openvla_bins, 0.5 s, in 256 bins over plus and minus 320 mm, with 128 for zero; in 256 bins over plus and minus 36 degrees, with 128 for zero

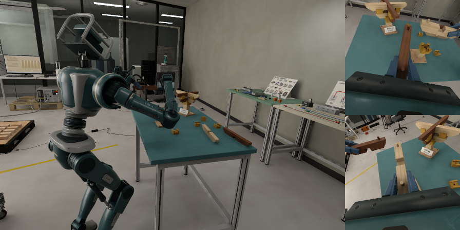R -54 -163 1411, -11 27 96, 99 2 11, 23. L -252 -220 1565, 77 58 26, 10 30 -95, 23. Base. Camera 1325, 5 -95 -30

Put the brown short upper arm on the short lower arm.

128 128 128 128 128 128 0 128 128 128 128 128 128 0 124 104 148
